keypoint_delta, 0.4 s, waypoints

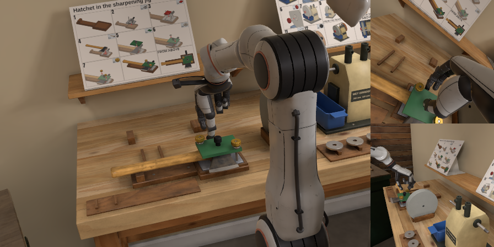R 9 609 1177, 1 100 0, -15 1 99, 36, tips 21 38 176, 33 95 178, 9 95 178, -14 57 94, -31 56 85. Base. Camera 743, -5 45 89, 99 10 0

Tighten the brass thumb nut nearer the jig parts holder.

R474504512513501504480501494t500500500i501500500m500500500r500500500l500500500 B500500500
